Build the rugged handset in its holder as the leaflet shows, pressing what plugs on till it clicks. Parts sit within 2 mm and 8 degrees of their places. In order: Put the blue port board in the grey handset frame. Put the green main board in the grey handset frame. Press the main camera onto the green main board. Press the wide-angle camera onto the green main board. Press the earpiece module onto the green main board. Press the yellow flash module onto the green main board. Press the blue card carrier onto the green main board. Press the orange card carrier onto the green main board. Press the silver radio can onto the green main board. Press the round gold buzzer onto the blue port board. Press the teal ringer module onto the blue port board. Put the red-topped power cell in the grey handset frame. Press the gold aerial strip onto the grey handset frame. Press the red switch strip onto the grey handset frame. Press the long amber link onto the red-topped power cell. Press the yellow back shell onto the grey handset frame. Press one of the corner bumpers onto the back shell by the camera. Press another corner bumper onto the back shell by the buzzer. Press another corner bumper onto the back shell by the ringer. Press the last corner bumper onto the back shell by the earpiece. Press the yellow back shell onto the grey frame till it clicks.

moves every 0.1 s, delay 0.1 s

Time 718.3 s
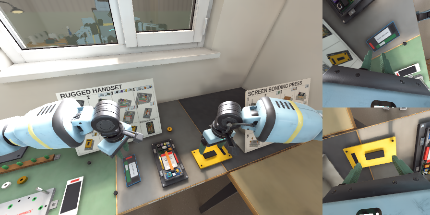C541 R558618315500600500405500468088e624546280 L460608306500600501462500408029e392554279 E497541

L434501500500467500505
L435504499500468500500
L439507500500469500505e470494459
L452517500499476500500e480497469
L467525500500484500500
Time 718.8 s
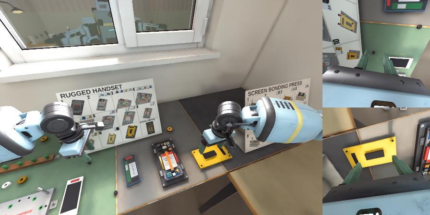C541 R558618315500600500405500468088e624546280 L426610305500600500520500402039e370553256 E497541

L483526500500492501500
L494521500
L499513500
hold
hold
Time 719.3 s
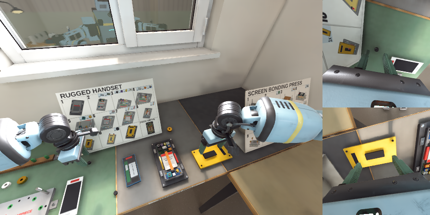C541 R558618315500600500405500468088e624546280 L420621305500600500530500405039e367555250 E497541

hold
R502509498500500500493
R504517496500500500486e502504498
R504518496
R502513498
R501512499
